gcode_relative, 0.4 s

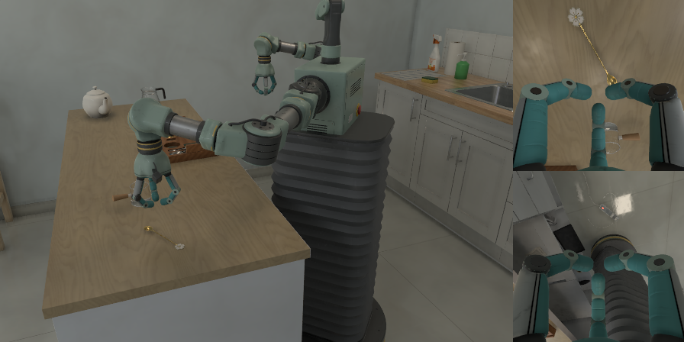R 449 -407 1085, -1 0 -100, -100 0 1, 17, tips 0 -16 133, 14 8 133, -15 8 132. L 283 657 1059, 0 0 -100, 26 97 0, 21, tips 0 18 133, 16 -9 133, -16 -9 133. Base. Camera -385 1449 1598, 39 -82 -41, -91 -43 -1

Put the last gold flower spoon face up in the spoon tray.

T1 G91 G1 X0.3 Y0.0 Z-0.2 A0.0 B0.0 C0.0 S17.2
T2 G91 G1 X-7.5 Y4.7 Z-50.1 A0.1 B0.2 C-0.6 S20.9
